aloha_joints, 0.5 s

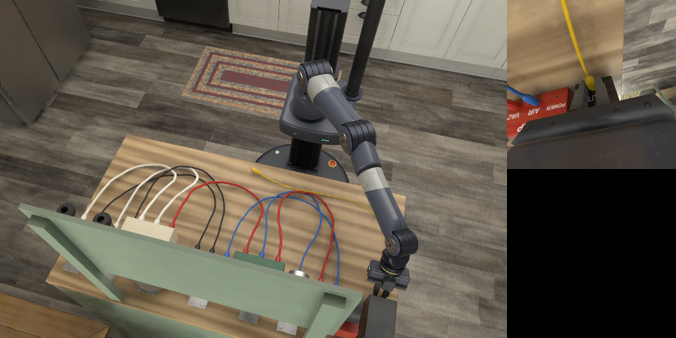R joints -30 82 12 -14 65 34, 750 345 34, 42 -1 -91, 0 100 -1, 16. Torso joints 578. Base. Camera 1177 76 1288, -52 -15 -84, -26 97 -1
[-0.525, 1.431, 0.218, -0.241, 1.128, 0.589, 0.14, 0.578, 0.000, 0.000, 0.000]

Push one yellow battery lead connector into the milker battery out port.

[-0.521, 1.474, 0.128, -0.233, 1.168, 0.573, 0.00, 0.578, 0.000, 0.000, 0.000]
